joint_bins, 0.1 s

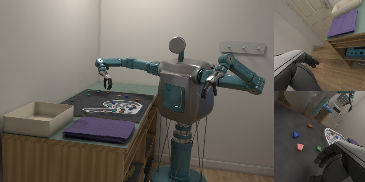R joints 86 95 -75 78 128 -98 -102, 344 -544 937, 0 0 -100, 4 100 0, 31, tips 15 24 124, 24 70 125, 7 70 125. L joints 115 104 -68 126 94 -87 23, 369 441 1080, 0 0 -100, -100 0 0, 96, tips 15 12 123, 21 -106 124, 4 -106 125. Torso joints 228. Base. Camera 1706 1303 1406, -66 -72 -21, -74 67 5

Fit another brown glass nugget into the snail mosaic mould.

142 134 113 116 128 128 125 83 128 128 128 128 128 128 128 128 128 128 128 128 128 128 128 128 255 128 128 128 128 128 128 128 128 128 128 128 128 128
